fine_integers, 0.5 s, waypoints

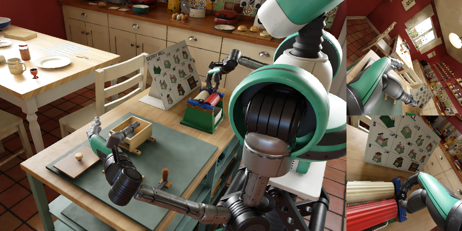R 421 -436 149, 0 -1 -100, 86 -51 1, 20, tips 12 27 124, 24 62 125, 6 63 125, -10 42 56, -22 42 51. L 409 279 323, 31 -95 8, -95 -30 12, 96, tips 15 12 123, 21 -106 124, 4 -106 125, -13 -107 122, -28 -104 102. Base. Camera -33 735 738, 42 -74 -52, -85 -52 5
42140,-43612,14901,27217,15476,-78,2034,1234,2718,12382,2410,6250,12488,630,6253,12460,-1020,4228,5618,-2175,4180,5090,40925,27876,32258,14080,-8989,13973,9600,1502,1197,12309,2112,-10565,12424,396,-10618,12530,-1256,-10690,12154,-2815,-10437,10222,0,0,0

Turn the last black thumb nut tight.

42220,-43527,14893,29786,9818,-121,0,2100,5316,11462,2137,4991,12059,557,4951,11866,-1037,4244,5598,-2130,4175,5093,40993,27926,32215,14081,-8979,13967,9600,1500,1195,12310,2112,-10563,12425,396,-10616,12531,-1257,-10690,12154,-2815,-10436,10223,16,22,14
